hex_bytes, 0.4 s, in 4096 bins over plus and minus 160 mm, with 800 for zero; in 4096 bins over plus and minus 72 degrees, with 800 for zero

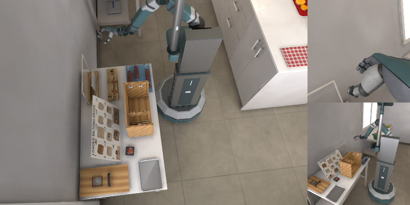R -369 1335 1090, -69 50 -52, -67 -19 72, 52, tips 15 13 125, 21 80 125, 4 80 125. Base. Camera 2426, 1 92 40, 100 -1 0

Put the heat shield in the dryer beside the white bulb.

8057F980780080080073F800800800800800800800800800BED8398C2
